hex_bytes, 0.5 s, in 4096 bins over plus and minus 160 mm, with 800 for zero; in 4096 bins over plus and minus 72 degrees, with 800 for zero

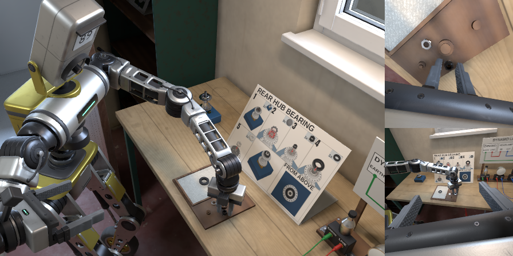R -222 578 452, 69 26 67, 71 -10 -70, 110. L 105 987 734, 0 100 0, 93 0 -36, 27. Base. Camera 1019, 0 65 76, 100 0 0

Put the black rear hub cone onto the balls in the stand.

800800800800800800000800800800800800800EF4800800800
